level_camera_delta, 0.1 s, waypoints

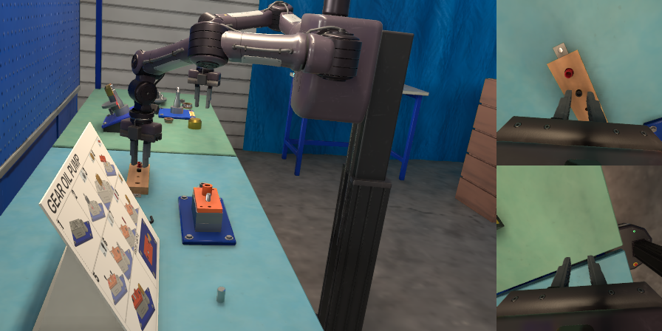R -133 340 1749, 0 100 0, 99 0 -14, 29. L -271 452 1348, 0 100 0, 95 0 -33, 26. Base. Camera 1343, 3 30 95, 99 -11 0

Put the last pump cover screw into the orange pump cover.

R500500499500500500501 L499516499 B500500500
